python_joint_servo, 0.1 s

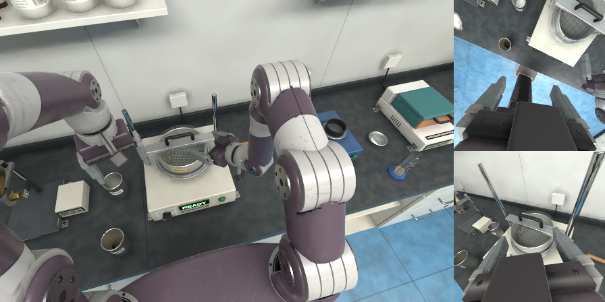R joints 2 37 28 117 -36 -67 -2, 509 -83 318, 75 52 -41, 57 -82 1, 94. L joints -10 10 -8 123 0 55 24, 367 134 482, 0 0 -100, 24 -97 0, 94. Torso joints 945. Camera 12 -20 962, 57 -16 -81, -26 -96 0
right.servo_j([0.034, 0.638, 0.494, 2.035, -0.634, -1.169, -0.030])
right.gripper.move(0.094)
left.servo_j([-0.175, 0.179, -0.142, 2.143, 0.004, 0.963, 0.417])
left.gripper.move(0.094)
torso.move(0.945)

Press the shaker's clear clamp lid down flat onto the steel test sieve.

right.servo_j([0.043, 0.634, 0.496, 2.039, -0.645, -1.171, -0.030])
left.servo_j([-0.175, 0.181, -0.141, 2.141, 0.003, 0.963, 0.417])
